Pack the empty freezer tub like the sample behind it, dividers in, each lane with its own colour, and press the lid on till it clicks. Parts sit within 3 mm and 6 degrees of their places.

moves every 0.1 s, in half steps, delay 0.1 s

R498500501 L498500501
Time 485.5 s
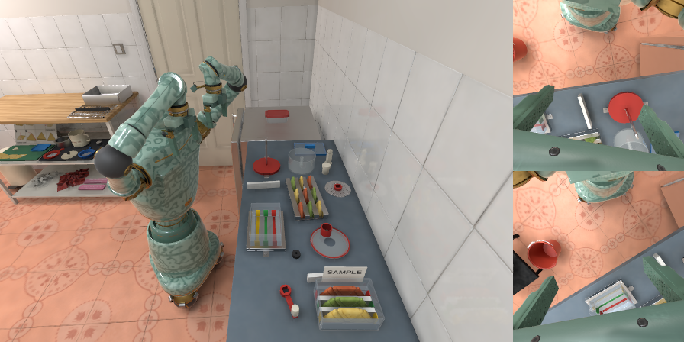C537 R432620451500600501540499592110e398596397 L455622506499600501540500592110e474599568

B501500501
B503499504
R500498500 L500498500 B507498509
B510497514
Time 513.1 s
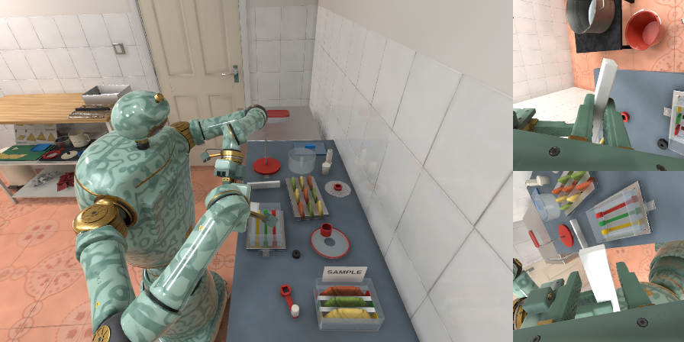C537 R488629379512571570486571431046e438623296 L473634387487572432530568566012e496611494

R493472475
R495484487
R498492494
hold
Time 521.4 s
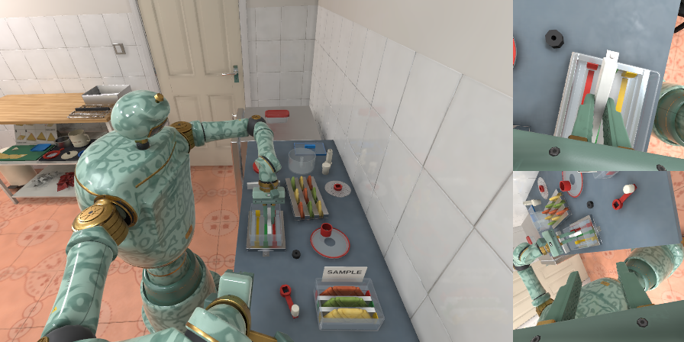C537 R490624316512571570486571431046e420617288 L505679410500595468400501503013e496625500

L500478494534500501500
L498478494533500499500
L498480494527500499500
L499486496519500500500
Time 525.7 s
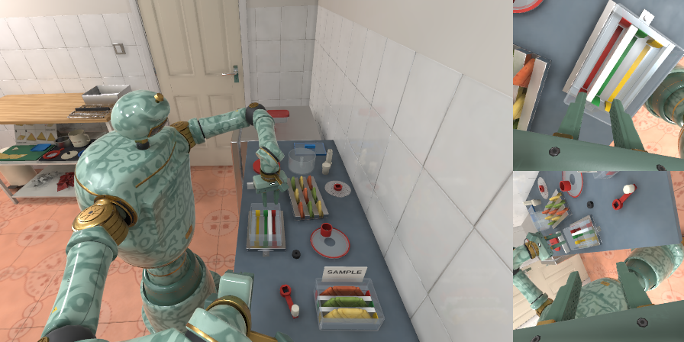C537 R490624316512571570486571431046e420617288 L507670427500600501405500468032e495611499

L508508599500434500500
L508508599500436500500
L507506597500436500500
L507506597500434500500
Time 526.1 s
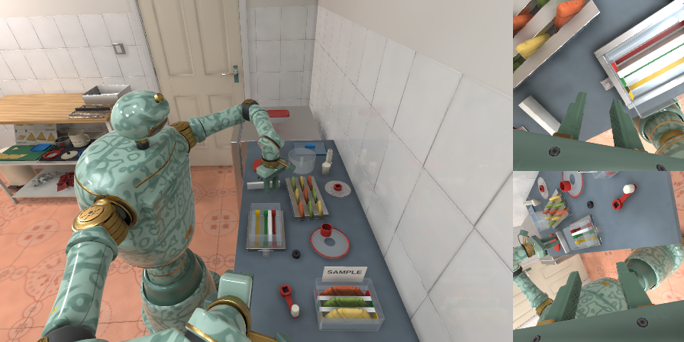C537 R490624316512571570486571431046e420617288 L509671448500600500431500427032e488614518

L508508599501434502500
L507508597501436502500
L508506593500440500500
L507506585502444499500
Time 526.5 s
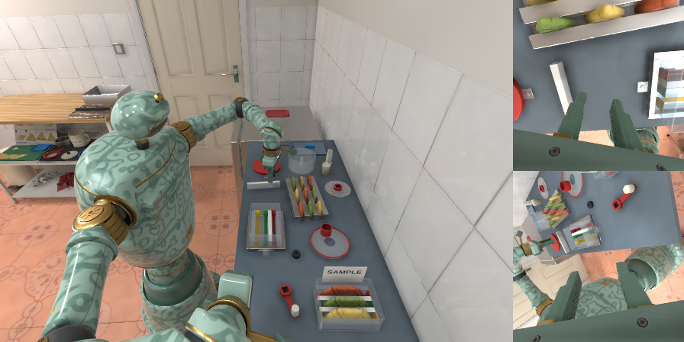C537 R490624316512571570486571431046e420617288 L511673469499600500473499404032e477618534

L503504563502458499500
L503502539500474500500
L502500518500488500500
hold
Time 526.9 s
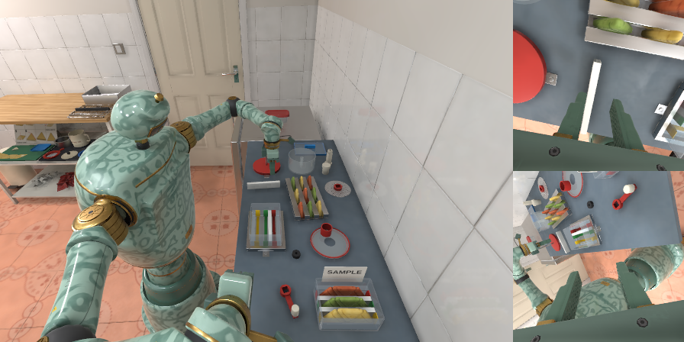C537 R490624316512571570486571431046e420617288 L512674483499600499504499400032e468620542

hold
hold
hold
L491512499
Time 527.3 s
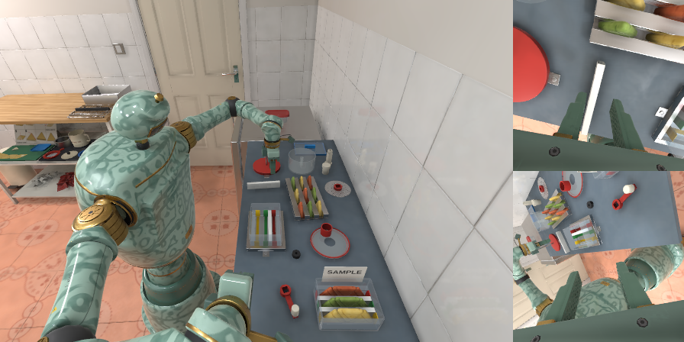C537 R490624316512571570486571431046e420617288 L512674483499600500505500400032e468620542

L483528500
L477542502502500499500
L475548502501502497500
L482548502
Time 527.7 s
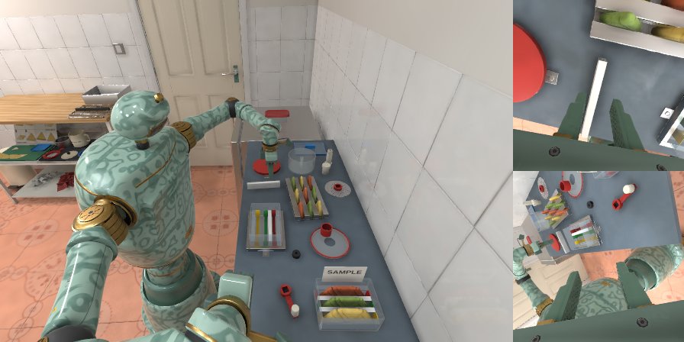C537 R490624316512571570486571431046e420617288 L508681483500600500505500400032e466623543

L490544501500500500500
L496542501
L500540500
L500534500
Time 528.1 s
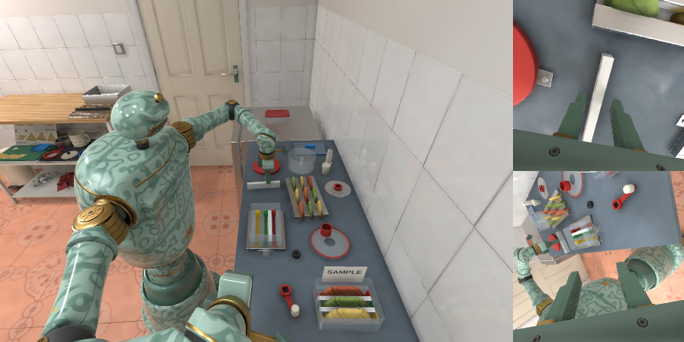C537 R490624316512571570486571431046e420617288 L507689484500600501505501400032e466625544

L500526500500500500477
L500514500
hold
hold
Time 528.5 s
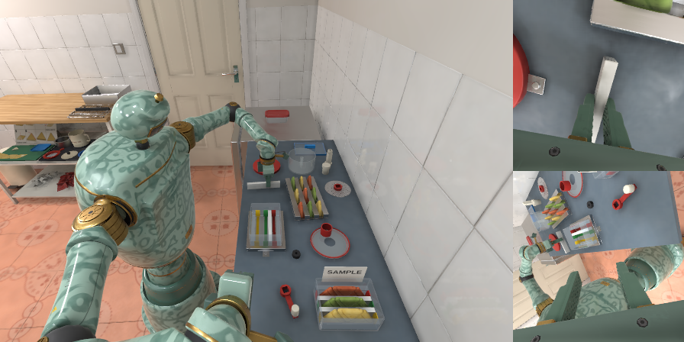C537 R490623316512571570486571431046e420617288 L507695484500600501505501400013e467627543

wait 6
L498500501
L498480501
L498454501
L499416498
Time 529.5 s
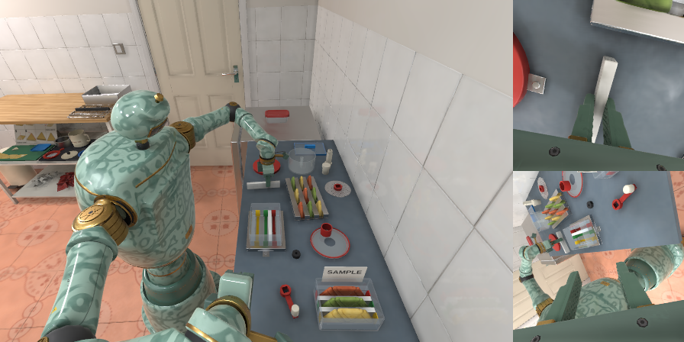C537 R490624316512571570486571431046e420617288 L507693484500600501505501400012e466627543

L497392492500504500500e500456500
L493398469500520500500e519456483
L492422441500538500500
L489454417501554502500
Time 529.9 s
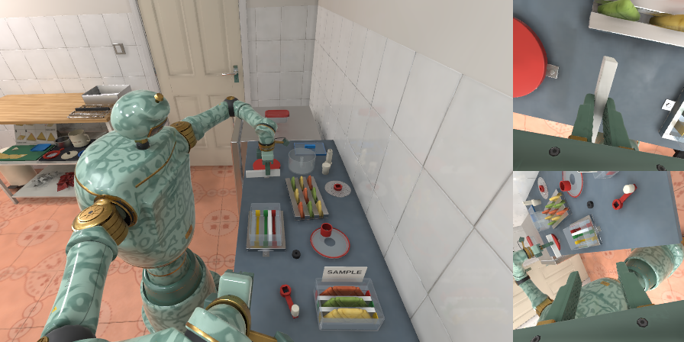C537 R490623316512571570486571431046e420617288 L506674481501600500499500400012e467619543

L488478402500562500500
L486492397500566500500
L486496397500566500500
L486498397500564500500
